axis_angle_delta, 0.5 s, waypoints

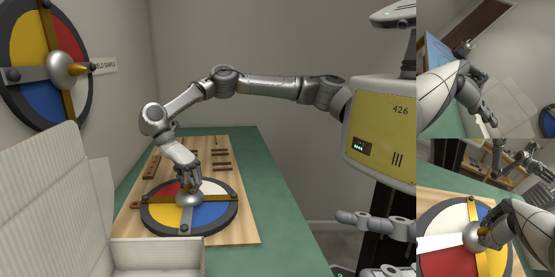R 640 -167 76, 0 -2 -100, -59 81 -2, 22, tips 15 30 134, 26 68 136, 7 68 135, -11 45 62. L 538 297 249, 81 -59 2, -58 -81 -9, 104, tips 9 10 133, 25 -112 135, 6 -113 135, -11 -113 131. Base. Camera 747 447 452, -26 -90 -34, -96 29 -4

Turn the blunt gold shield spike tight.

right position: 0.0 -0.1 0.0; rotation: 0.01 -0.01 -1.00 59.3; gripper: 0.7; thumb: 0.1 0.8 -0.2; index: -0.1 -0.5 -0.2; middle: 0.0 -0.2 -0.1; ring: 0.0 0.0 0.0
left position: 0.0 0.0 0.0; rotation: 0.17 -0.41 0.90 0.1
base: 0.0 0.0 0.0
